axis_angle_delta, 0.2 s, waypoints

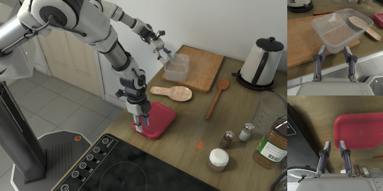R 528 -422 966, 11 -13 -99, 80 60 1, 27. L 798 -4 951, 37 -80 -47, -91 -42 0, 53. Camera 385 -929 1609, 21 70 -68, 96 -28 0

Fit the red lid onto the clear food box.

right position: 0.0 0.0 -0.3; rotation: -0.98 -0.02 -0.18 0.2
left position: 0.0 0.0 0.0; rotation: 0.30 -0.94 0.16 0.3
